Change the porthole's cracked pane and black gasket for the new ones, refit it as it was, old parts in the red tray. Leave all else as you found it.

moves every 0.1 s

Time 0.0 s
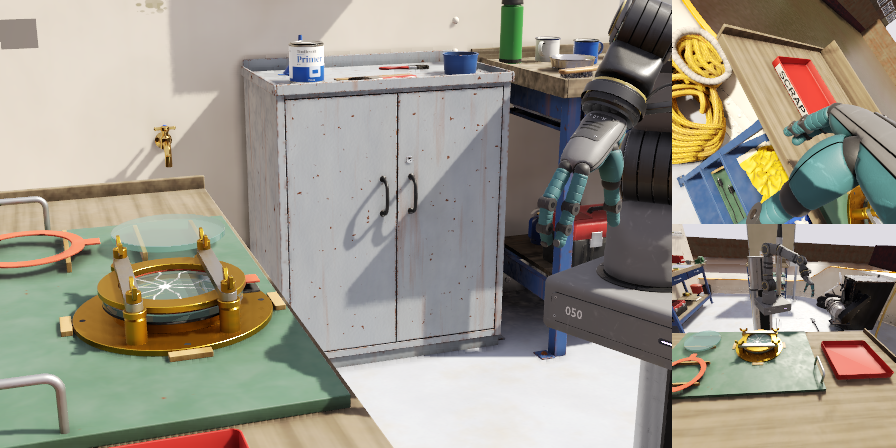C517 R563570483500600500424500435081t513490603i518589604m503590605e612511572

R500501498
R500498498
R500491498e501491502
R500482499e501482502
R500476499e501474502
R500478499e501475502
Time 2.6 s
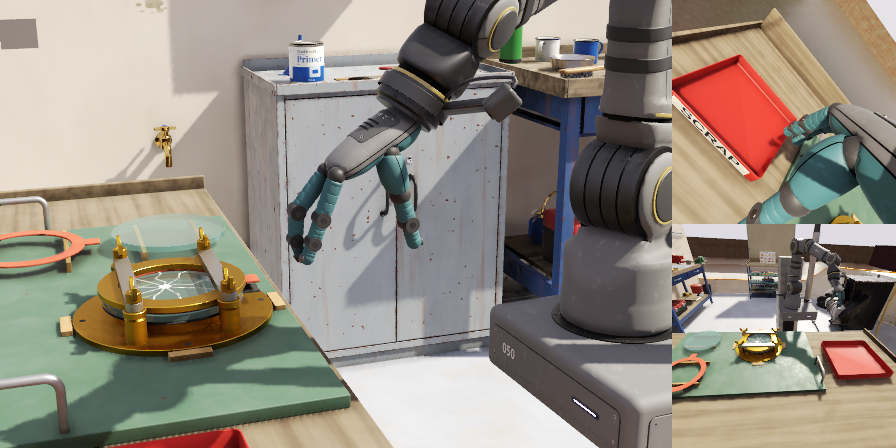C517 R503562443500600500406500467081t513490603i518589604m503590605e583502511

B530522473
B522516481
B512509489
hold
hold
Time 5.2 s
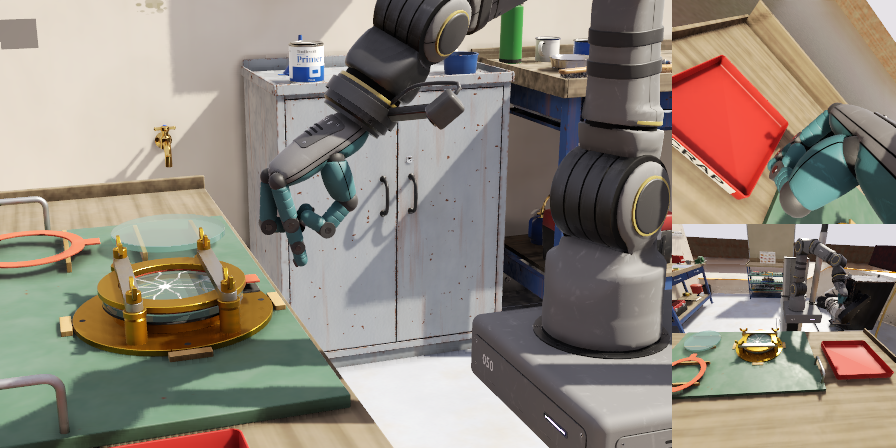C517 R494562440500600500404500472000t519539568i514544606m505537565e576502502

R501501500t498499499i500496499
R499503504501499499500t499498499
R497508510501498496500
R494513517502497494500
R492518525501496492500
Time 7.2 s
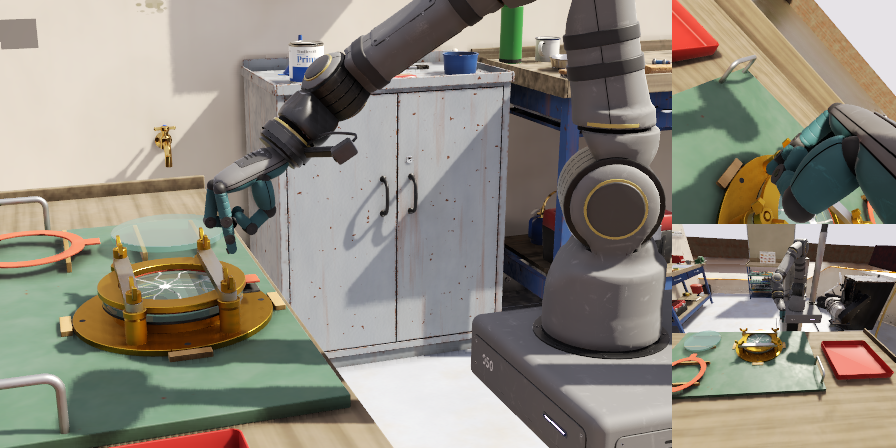C517 R471583512485598490407483468000t518537567i514541605m505536563e567503505

R500502534504505507500
R501501520
R501500509501502502500
hold
hold
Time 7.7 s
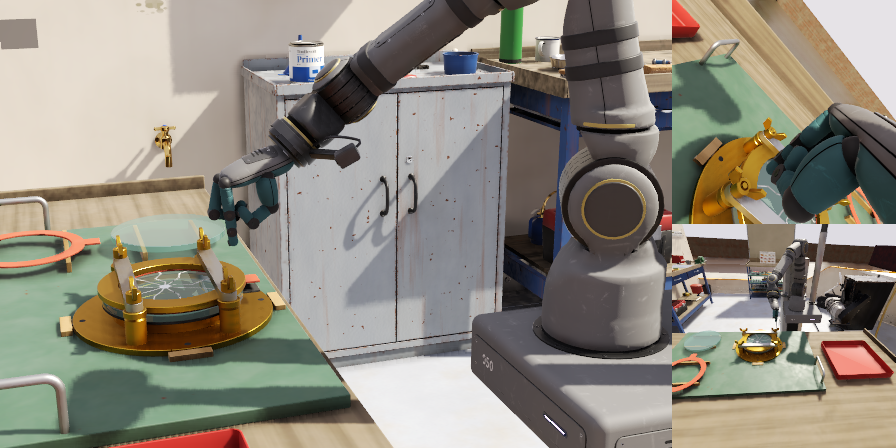C517 R470583519480598494407479471000t518537567i514541605m505536563e566503506

hold
hold
hold
hold
R503499499
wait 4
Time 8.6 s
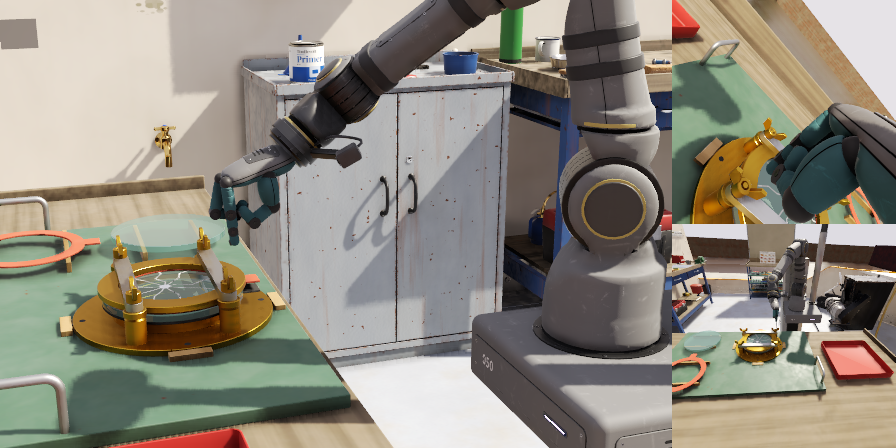C517 R471583519480598494407479471000t518537567i514541605m505536563e566503506

R502510505
R503519510
R503525512
R503524509501501500500
R502522505
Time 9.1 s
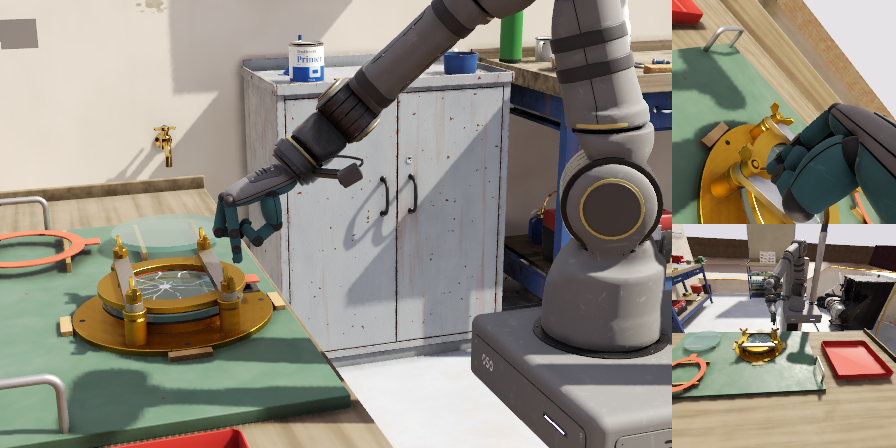C517 R471591522480598494407479471000t518537567i514541605m505536563e562504507

R501520502
R495514502500500500500
R488508503
R482503502
R480500497
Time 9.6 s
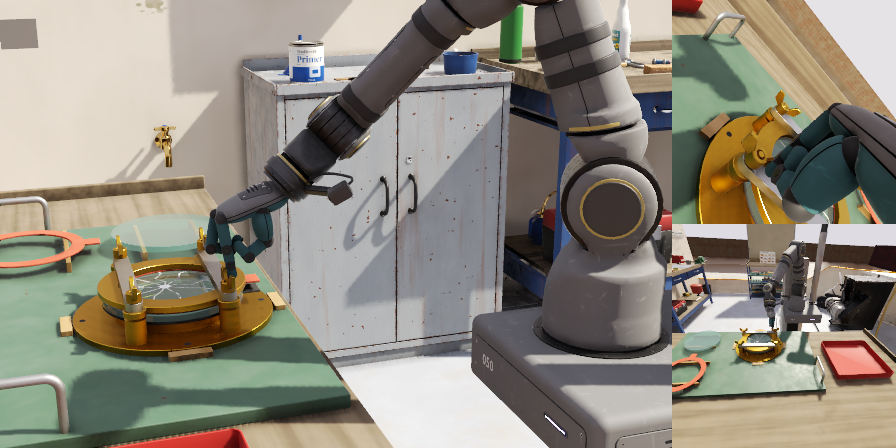C517 R468595523480598494406480471000t518537567i515537604m505536563e556505509

R482499490
R486499483
R494499478i499504501
R502499476i499504501
R511499478i499504501
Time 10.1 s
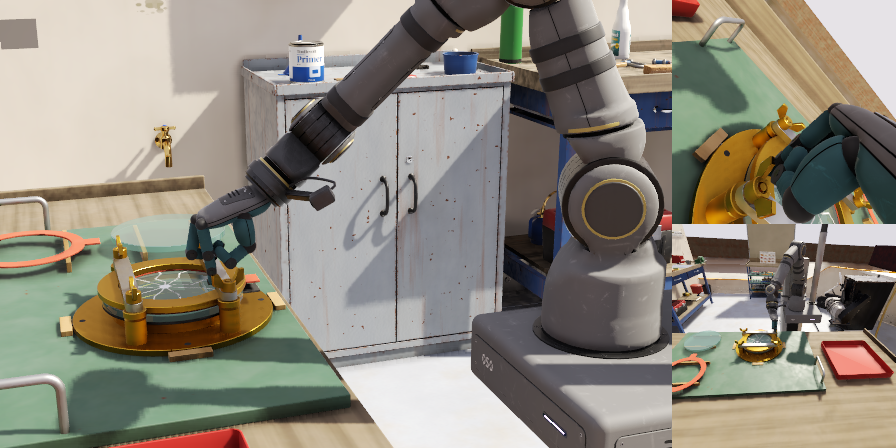C517 R464595517480598494406480471000t518537567i515539604m505536563e554506508

R518499483
R523499491i499504501
R524499499i499504501
R522499508
R517500515
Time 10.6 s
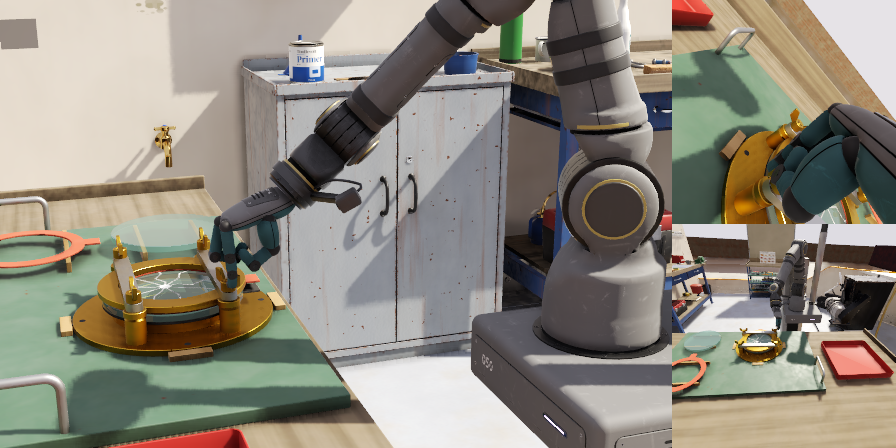C517 R471595516480598494406479471000t518537567i514543605m505536563e560504507

R510500521
R502499523i500500501
R493499521i500499500
R486500517i500498499
R480499510
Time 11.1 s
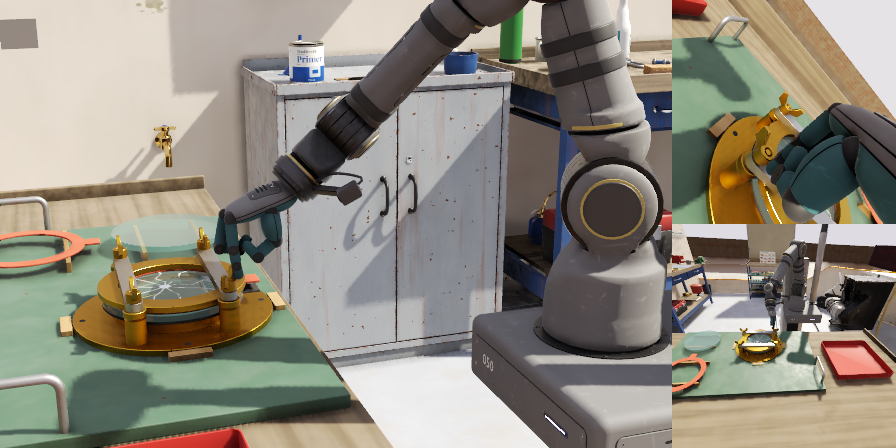C517 R470595523480598494407479471000t518537567i515539604m505536563e558505508

R478499502i500499500
R479500493
R483500484
R491500478i499504501
R498499476i499505502
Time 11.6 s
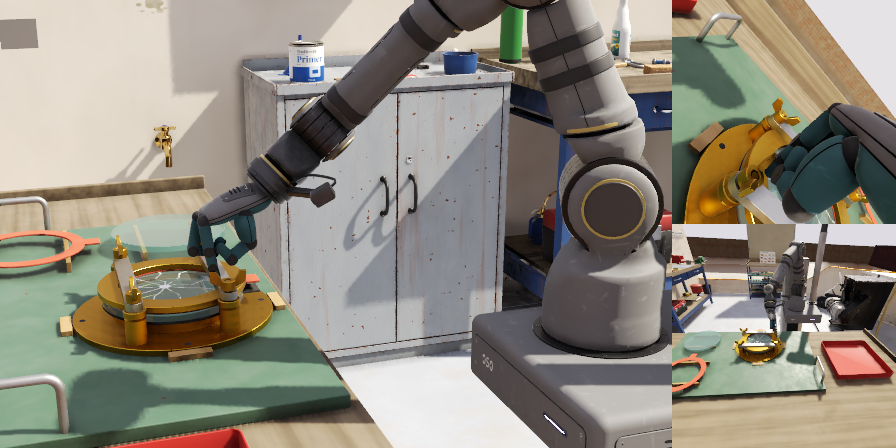C517 R463595520481598494406480471000t518537567i515537603m505536563e553506508

R507499477
R515499480i499505502
R521499488i500502501
R524499495
R523500504
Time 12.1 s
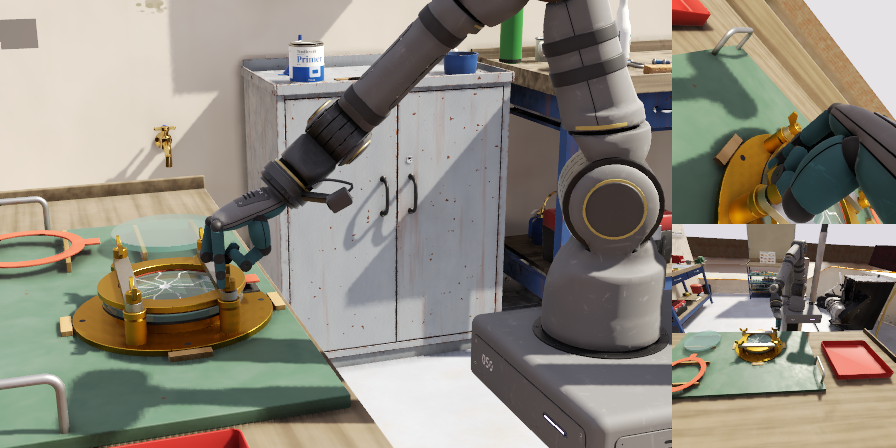C517 R469595515480598494406479471000t518537567i514545606m505536563e559504507

R520500512i500499500
R513500519
R506499523i500497499
R496499523i500496499
R489499520i500495498
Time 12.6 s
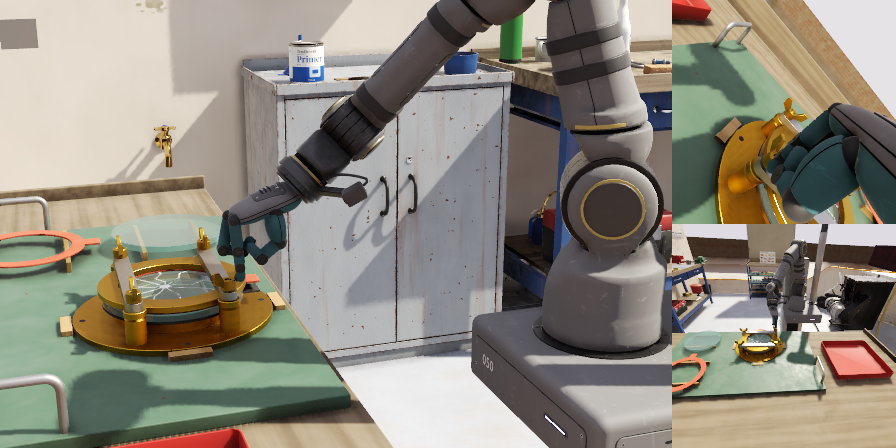C517 R472595520480598494407479471000t518537567i514542605m505536563e560504508

R483500514i500496499
R479499506i500498499
R478500496i500499500
R481500488
R487500481i499503501
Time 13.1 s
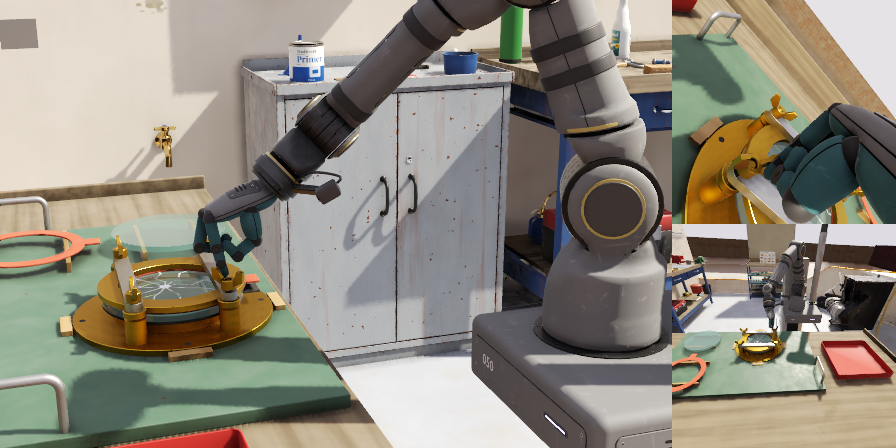C517 R464595522481598494406480471000t518537568i515534602m505536563e554506509

R494500477
R503499476i499502501
R511499478i499504501
R519499484
R523499491i499504501
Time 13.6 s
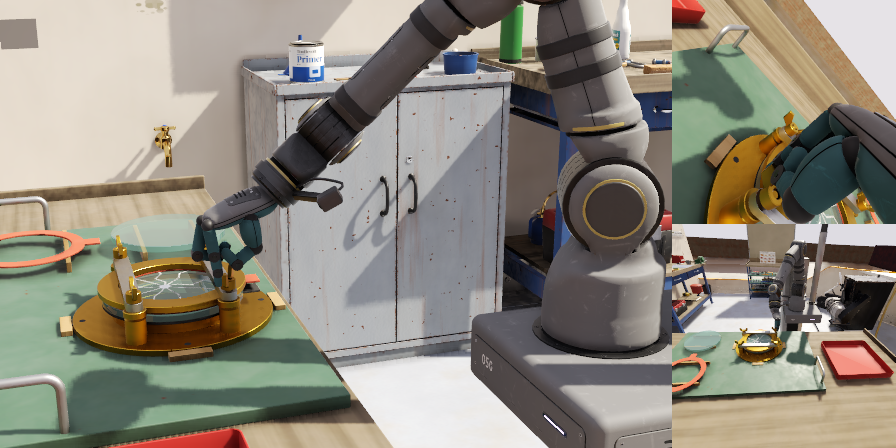C517 R466595515480598494406479471000t518537568i515539604m505536563e557505507

R524500500i499503501
R522500509i499503501
R516500516i499502501
R510500521
R501499522
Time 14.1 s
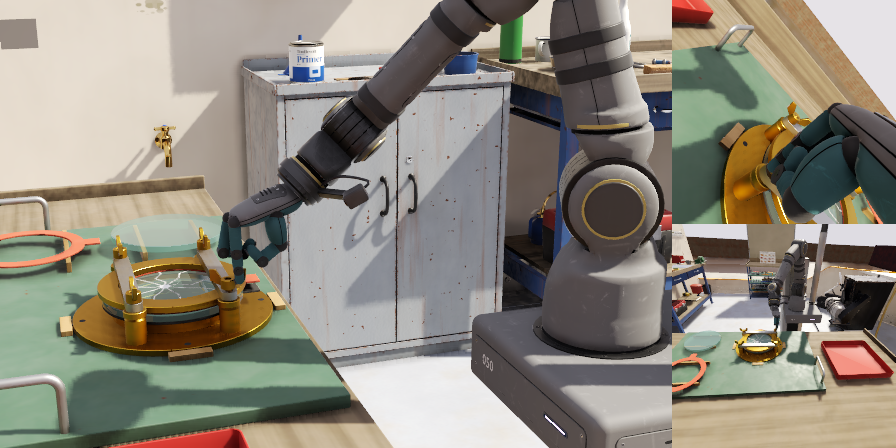C517 R473595519480598494407479471000t518537567i514544606m505536563e561504507

R492499521i499500500
R485499517i500497499
R480499511i500499500
R478499501
R479500492i500501500
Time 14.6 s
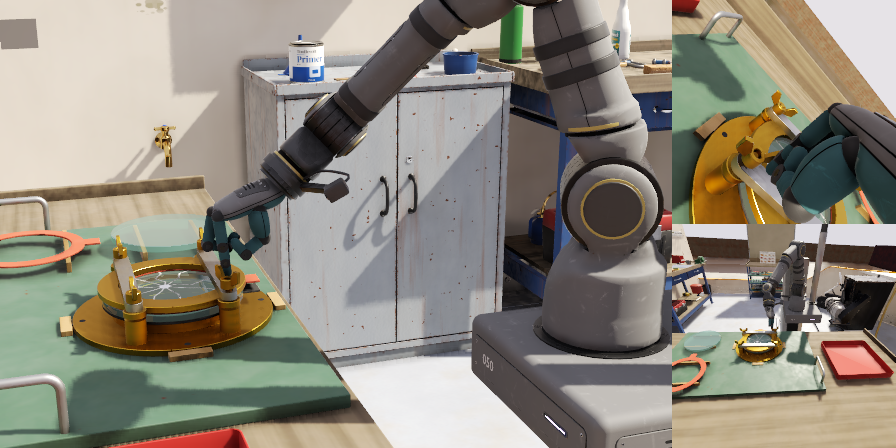C517 R466595524481598494406480471000t518537567i514540605m505536563e556506509

R484500484i500501500
R492499479
R500498478i500501501
R508499478
R516499484
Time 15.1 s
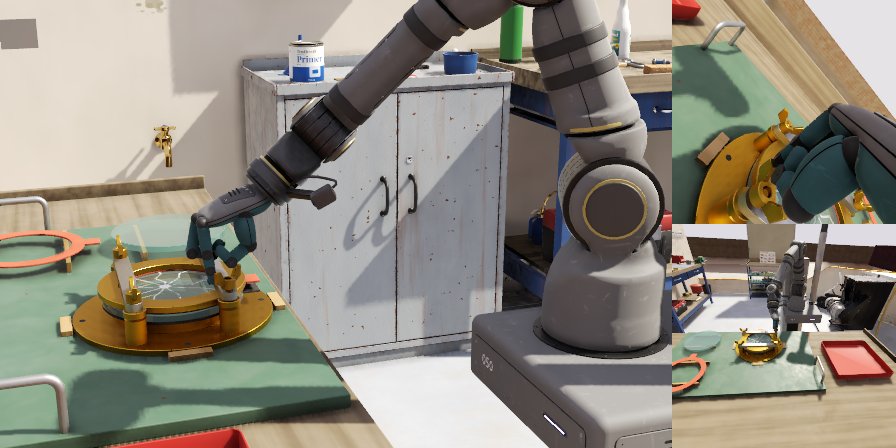C517 R464595516480598494406480471000t518537567i515539604m505536563e555506507

R520497490
R515486495
R503475498
R481474499
R461481499
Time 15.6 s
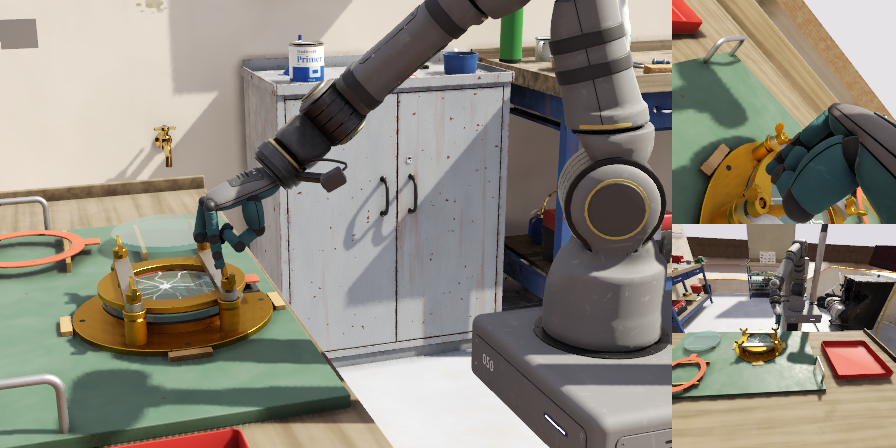C517 R465588515480598494406479471000t518537567i515540604m505536563e561504506

R449490499
R446496499
R455502499
R466506499
R480506499
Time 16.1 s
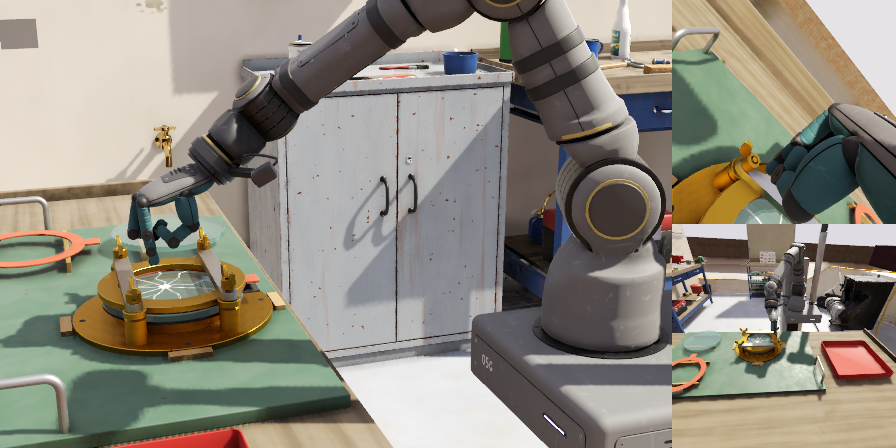C517 R447588515481598494406480471000t518537567i515540604m505536563e546509507

hold
hold
hold
hold
R501506499
R501513499500500501500
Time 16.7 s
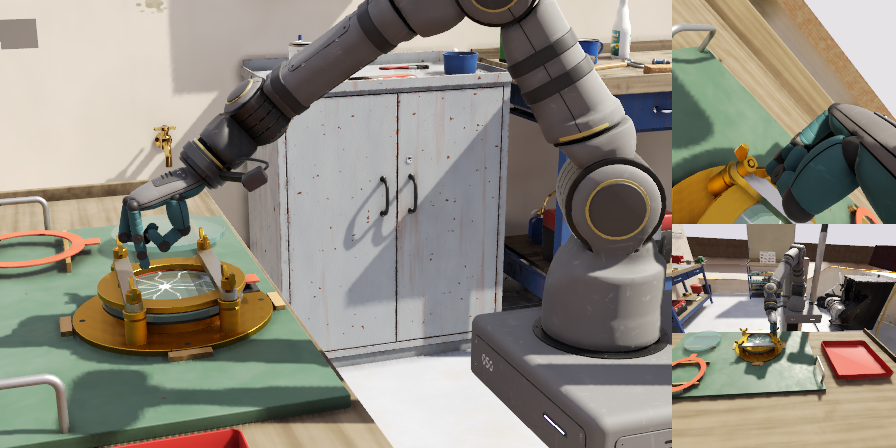C517 R445589515480598494406480471000t518537567i515540604m505536563e544510507

R501518500
R500518500
R495513502
R488507503
R482503502
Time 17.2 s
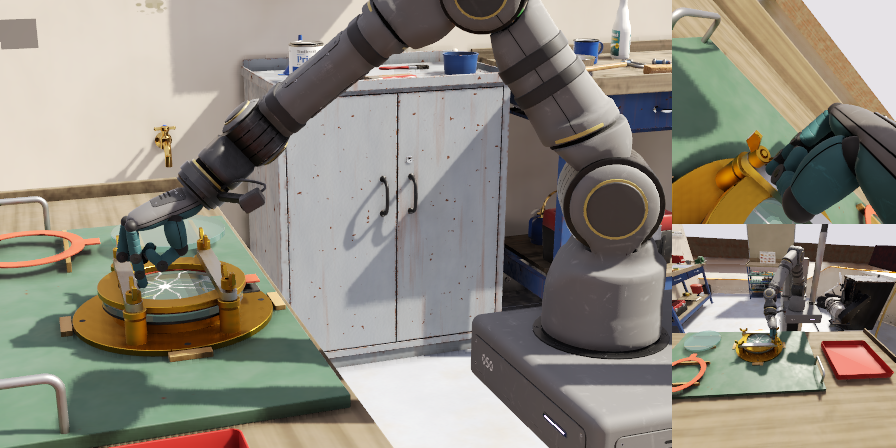C517 R443595515480598494407479471000t518537567i515540604m505536563e540513509

R480500498
R482500491i499502501
R486500484i499504502
R494499477i499504502
R502499475i499505502
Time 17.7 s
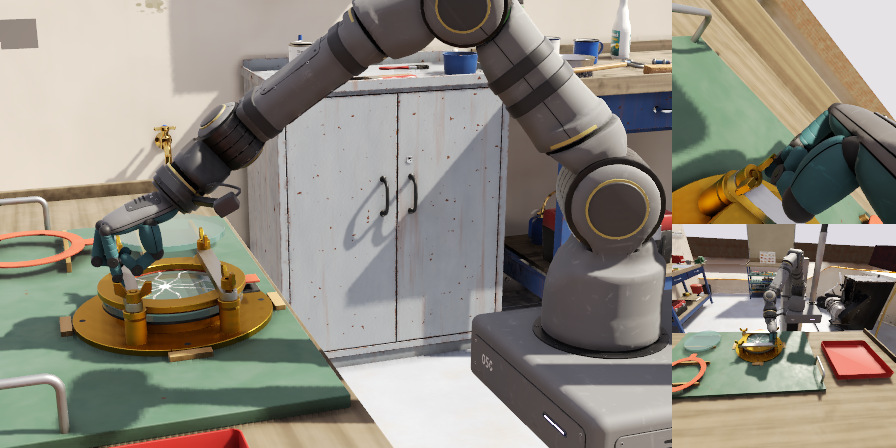C517 R437595513480598494407479471000t518537567i515537604m505536563e536515508

R511499478i499505502
R518499482i499505501
R522498491
R524499499i499502500
R522499509i500499500
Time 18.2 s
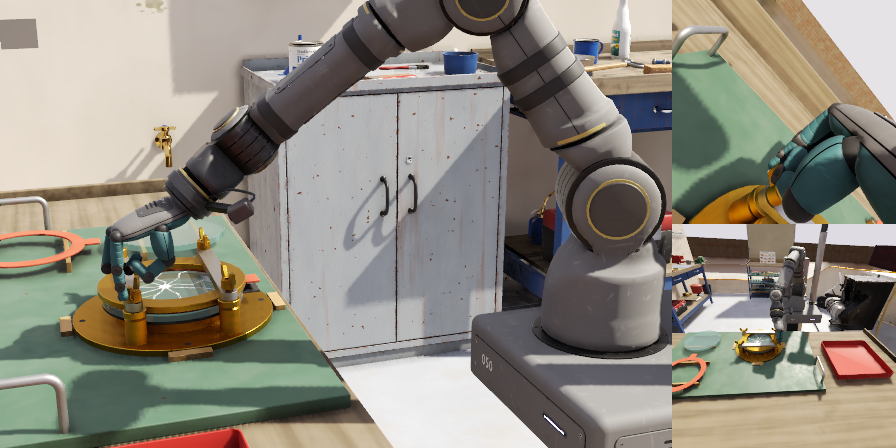C517 R442595506480598494407479471000t518537567i514546606m505536563e541512506

R518499516i500497500
R510499521
R502500523
R493500522i501495499
R486500519i501495498
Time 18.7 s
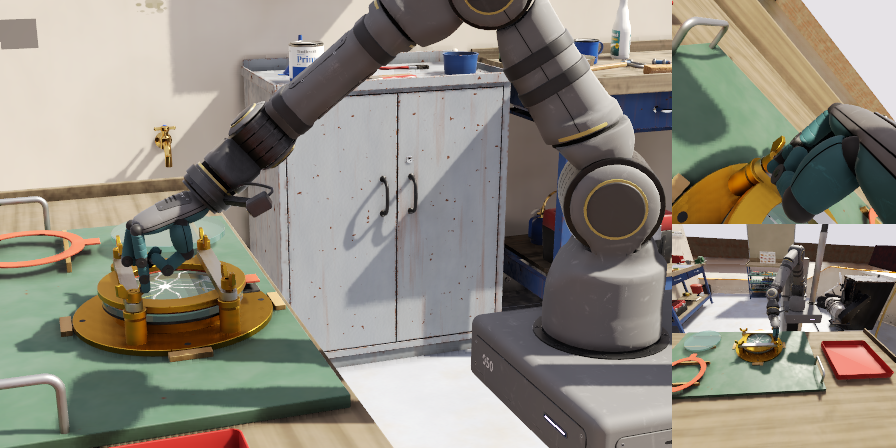C517 R445595513480598494407479471000t518537567i514541605m505536563e542511508

R481499512i500497499
R478499502
R480500492
R484500485
R491500479
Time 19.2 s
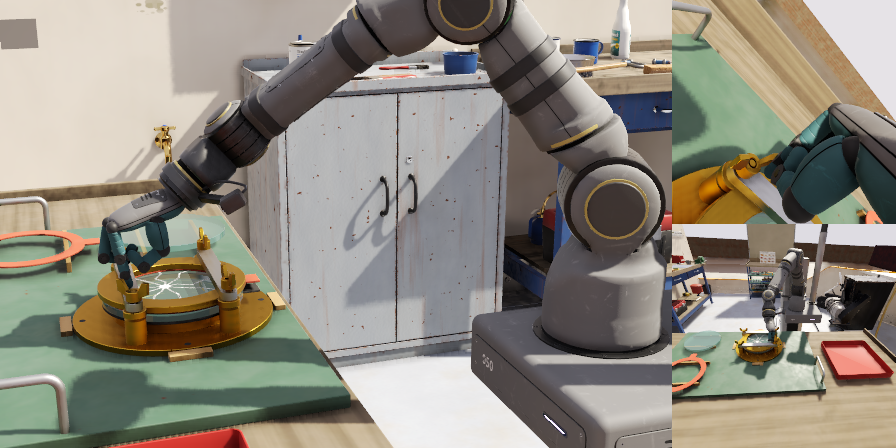C517 R438595514480598494407479471000t518537567i515536603m505536563e537515509

R498499476i499503501
R507499477i499503501
R515499480i499503501
R521499487
R524499495i499503501
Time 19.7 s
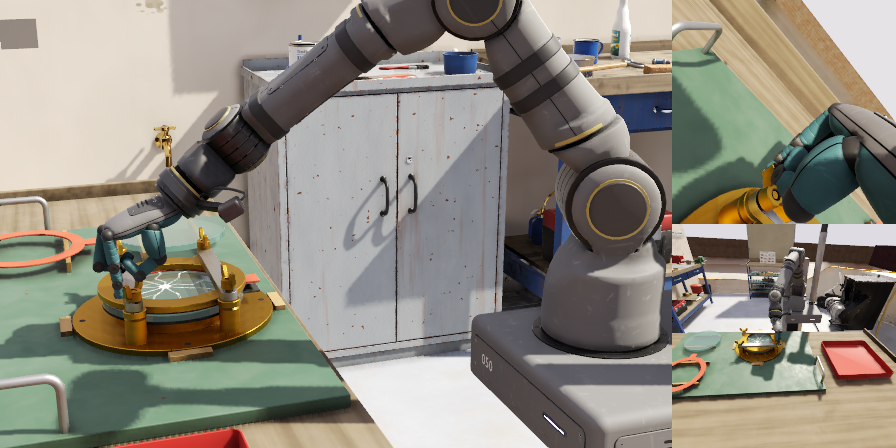C517 R440595507480598494407479471000t518537567i514541605m505536563e539513506

R523499505
R520499512i500499500
R514500518
R507500522
R497500522
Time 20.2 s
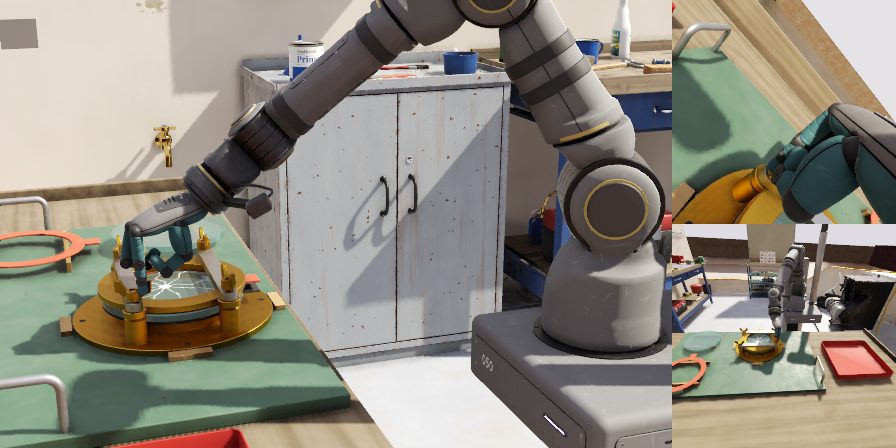C517 R446595510480598494407479471000t518537567i514544606m505536563e543511508

R489500521i500497499
R483499515i500497499
R479499507i500498499
R479499497
R481500488
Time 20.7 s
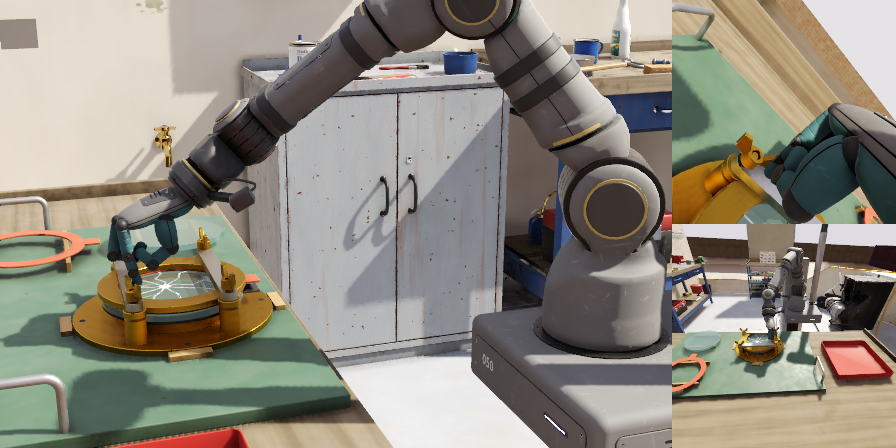C517 R440595516480598494407479471000t518537567i515535602m505536563e538514509

R487500482
R494500477i499505502
R503499476
R511499478i499505502
R519499484
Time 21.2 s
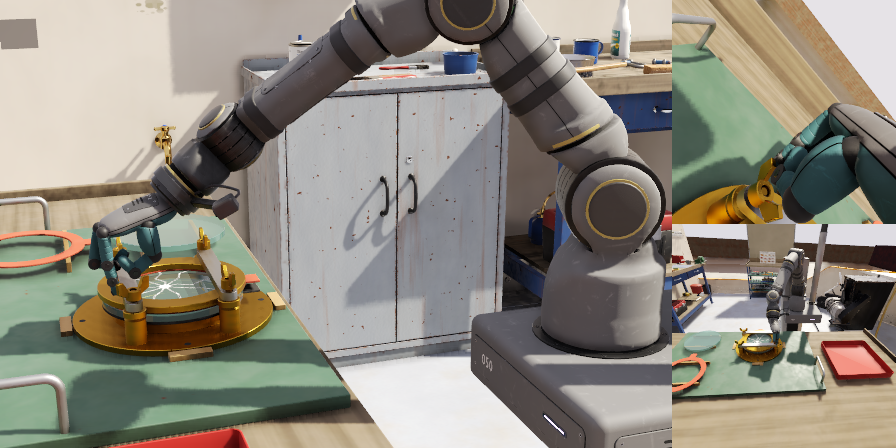C517 R437595509480598494407479471000t518537567i515539604m505536563e537514507

R523499491i499502501
R524499500i500501500
R522500508i500499499
R517500516i500498499
R510500521i500498499
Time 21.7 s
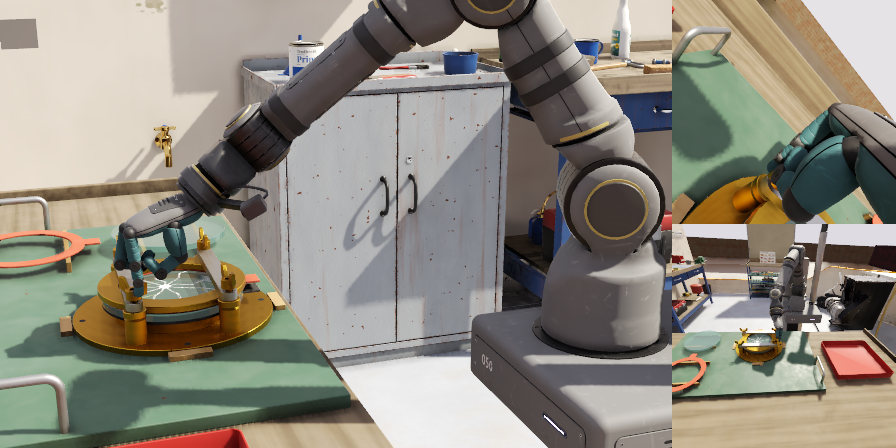C517 R445594508480598494407479471000t518537567i514542605m505536563e543511507

R501499522
R493499521
R485499517
R480500511i500501500
R478500502i500501500
